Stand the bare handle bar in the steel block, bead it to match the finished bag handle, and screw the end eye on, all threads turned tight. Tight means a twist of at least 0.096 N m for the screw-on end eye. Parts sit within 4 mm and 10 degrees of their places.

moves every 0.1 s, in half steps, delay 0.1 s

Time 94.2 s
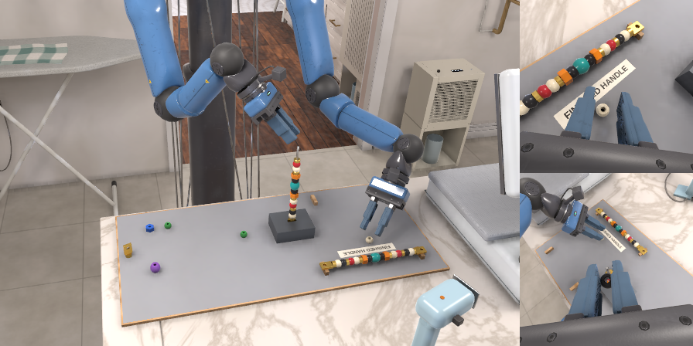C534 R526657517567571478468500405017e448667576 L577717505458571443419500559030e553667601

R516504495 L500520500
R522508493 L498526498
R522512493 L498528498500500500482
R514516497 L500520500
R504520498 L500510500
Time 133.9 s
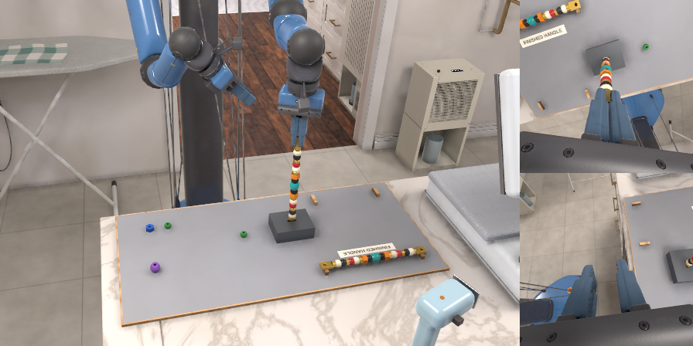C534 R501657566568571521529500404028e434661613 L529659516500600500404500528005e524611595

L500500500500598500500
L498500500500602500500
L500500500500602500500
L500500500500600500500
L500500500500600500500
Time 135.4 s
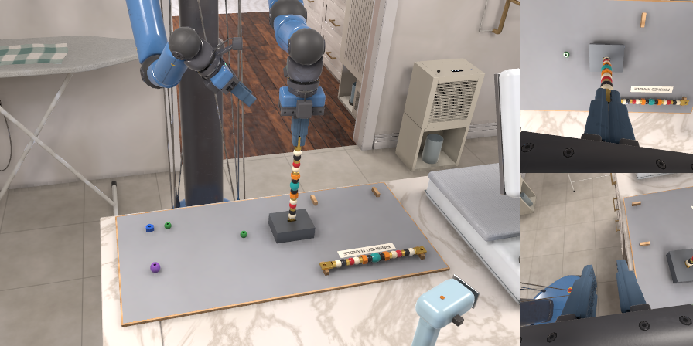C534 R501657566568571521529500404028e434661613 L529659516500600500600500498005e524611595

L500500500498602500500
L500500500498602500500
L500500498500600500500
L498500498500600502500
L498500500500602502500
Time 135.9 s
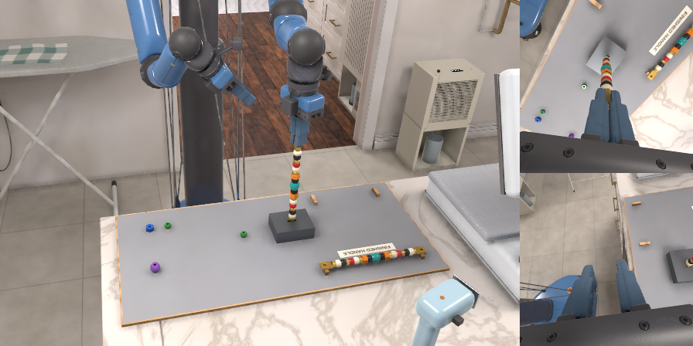C534 R501657566568571521529500404028e434661613 L529660516500600500554500416005e524611595

L498500500498602502500
L498500500500602502500
L500498500500602502500
L500498500500602502500
L498498500500600502500
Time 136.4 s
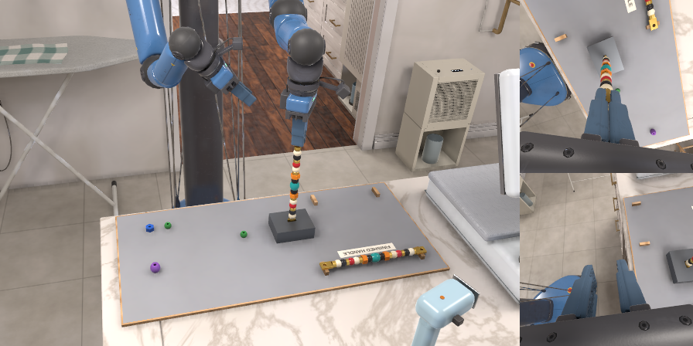C534 R501657566568571521529500404028e434661613 L529660515500600500460500408005e524611595

L498498502500598500500
L498498502500586500500
L500498502500568502523
L500498500500540502500
hold
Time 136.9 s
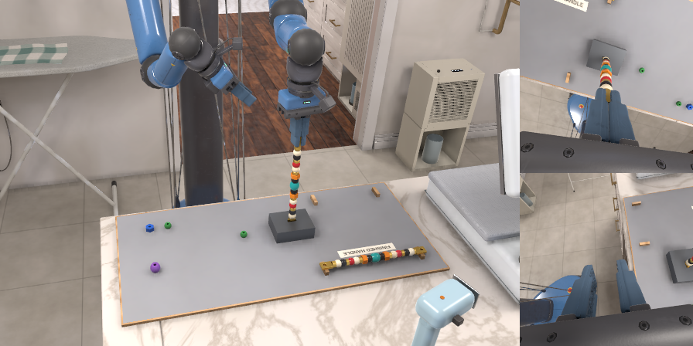C534 R501657566568571521529500404028e434661613 L529660515500600500405500469005e524611595

hold
L500500502
hold
L500500502500494500500
L500500500500470500500
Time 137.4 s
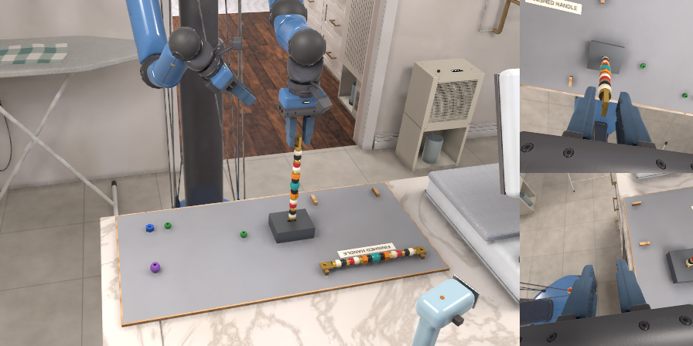C534 R501657566568571521529500404028e434661613 L529660515500600500403500475028e524611595

L500500500500444500500
L500498500500418500500
L500498502500402500500
L500498502500396500500
L500500500500394500500
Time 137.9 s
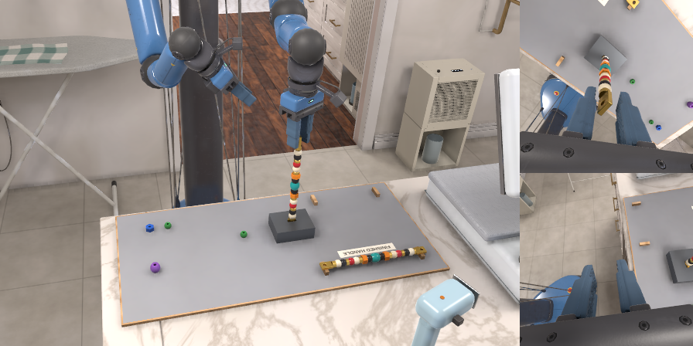C534 R501657566568571521529500404028e434661613 L529659515499600500435500424028e524611595

L500500500500392500500
L500500500500394500500
L500500502500394500500
L500500502500394500500
L500500500502394500500
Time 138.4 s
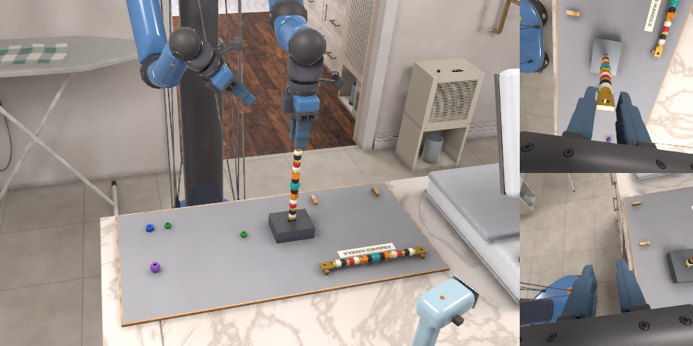C534 R501657566568571521529500404028e434661613 L529659515500600499531499405028e524612595

L500498500502394500500
L500498502500392500500
L498498502500392500500
L500500500500394500500
L500500500500394500500
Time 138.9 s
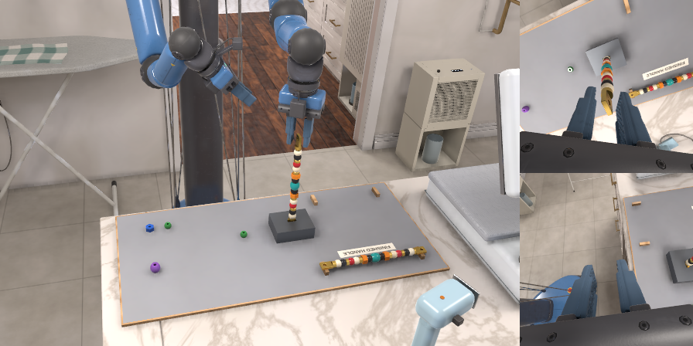C534 R501657566568571521529500404028e434661613 L529659516500600500598500478028e524612595

L500500500500394500500
L500498500500394500500
L500498502500394500500
L500498502500394500500
L500500500500394500500
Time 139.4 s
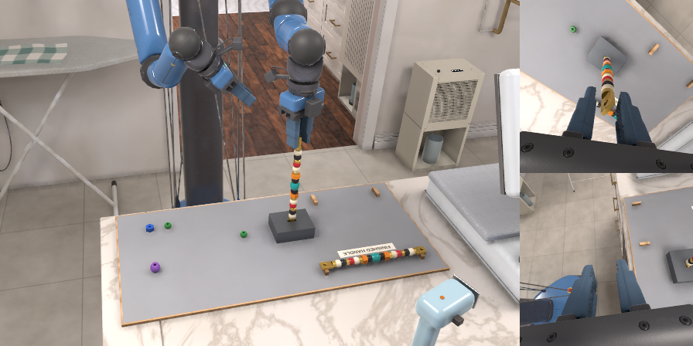C534 R501657566568571521529500404028e434661613 L529659515500600500569500572028e524611595

L500500500500394500500
L500498500500392500500
L500498500500392500500
L500498500500394500500
L500500502500394500500
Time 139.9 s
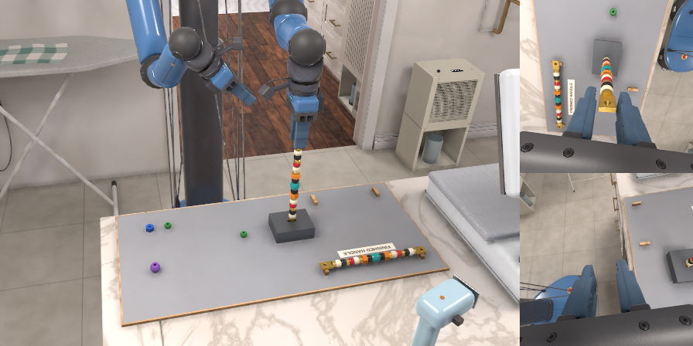C534 R501657566568571521529500404028e434661613 L529659515500600500473500596028e524611594

L500500502500394500500
L500500500500396500500
L500498500500410500500
L500498500500428498500
L498500500500460498500
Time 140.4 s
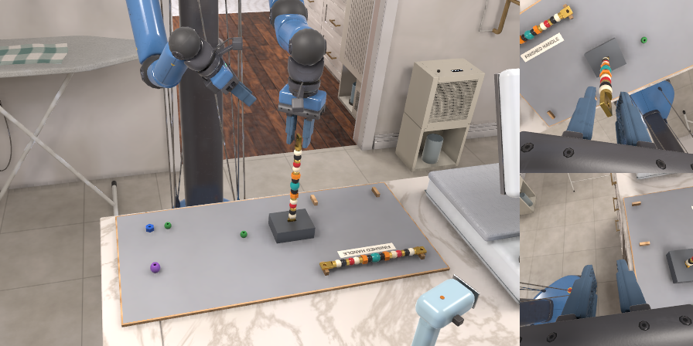C534 R501657566568571521529500404028e434661613 L529659515499600500405499532028e524611595

L498500500500488500500
L500500502
L500498502500500500472
hold
hold
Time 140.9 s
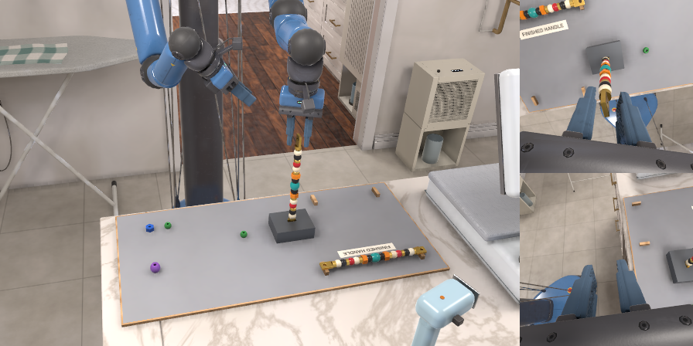C534 R501657566568571521529500404028e434661613 L529660516500600501401500515028e524611594

hold
hold
hold
hold
hold
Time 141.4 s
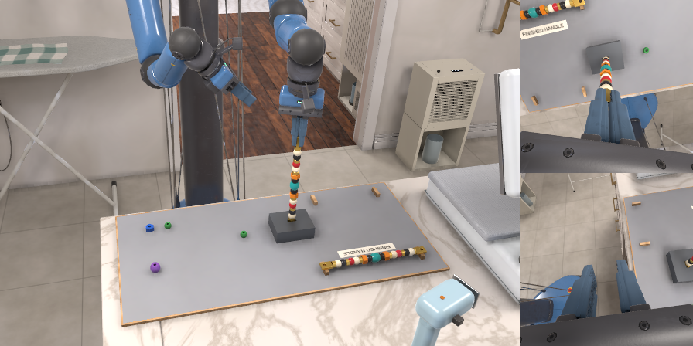C534 R501657566568571521529500404028e434661613 L529660516500600501401500515005e524611594

L500500500500516500497
L500500500500536500506
L500500502500564500500
L500500502500590502500
L500500500500600502500
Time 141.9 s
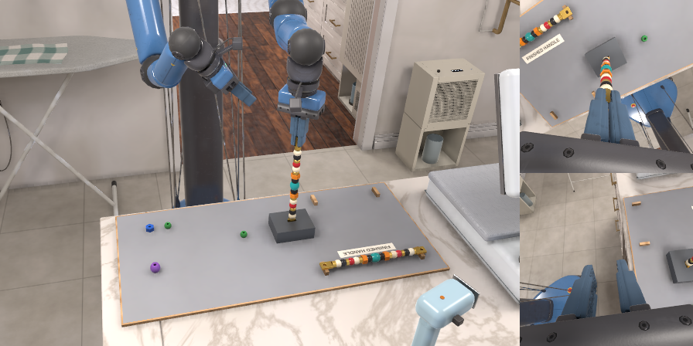C534 R501657566568571521529500404028e434661613 L529660516500600500414500550005e524611595

L500500500500600500500
L500500500500602500500
L500500500500602500500
L500500500500602500500
L500500500500602500500
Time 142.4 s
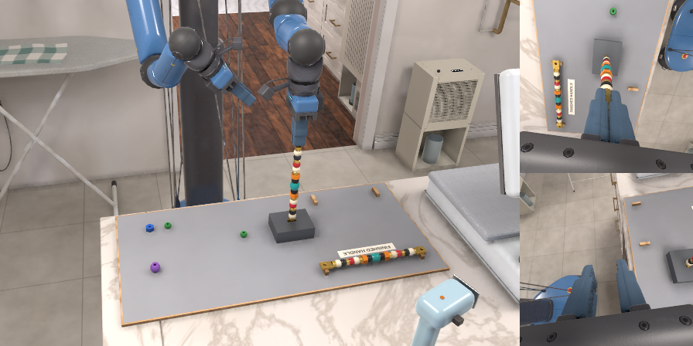C534 R501657566568571521529500404028e434661613 L529660516500600500494500600005e524611594

L500500500500602500500
L500500500500602500500
L500500500500602500500
L500500500500602500500
L500500500500602500500
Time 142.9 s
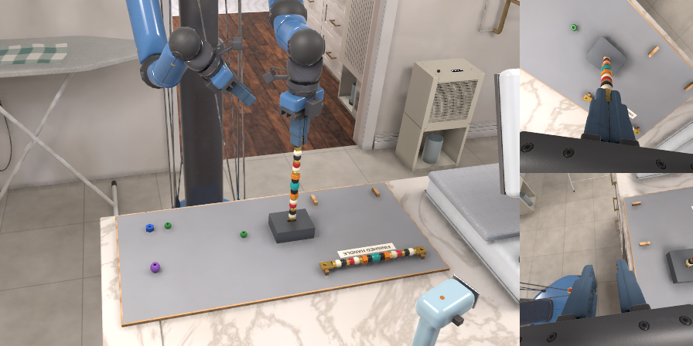C534 R501657566568571521529500404028e434661613 L529660515500600500580500560005e524611595

L500500500500602500500
L500500500500604500500
L500500500500604500500
L500500500500602500500
L500500500500598500500
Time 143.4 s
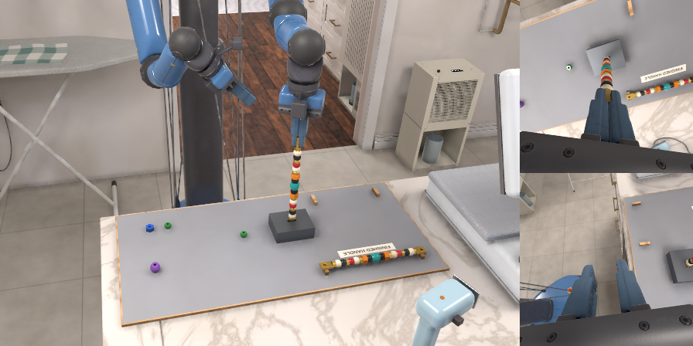C534 R501657566568571521529500404028e434661613 L529660516500600500594500466005e524611595

L500500500500586500500
L500500500498574500500
L500500500498566500500
L500500500500560500500
L500500500500556500500
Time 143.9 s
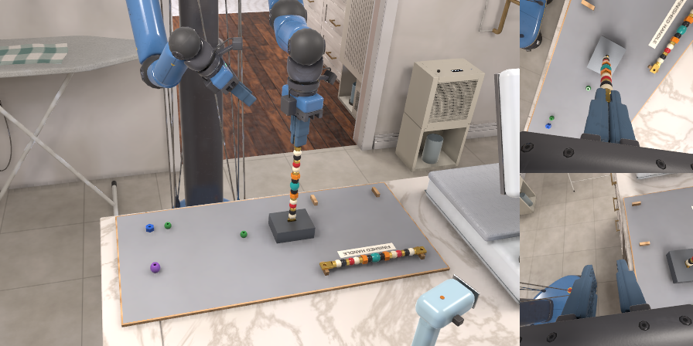C534 R501657566568571521529500404028e434661613 L529660516500600500546500411005e524612595

L500500500500550500500
L500500500500540500500
L500500500500530500500
L500500500500518500506
hold
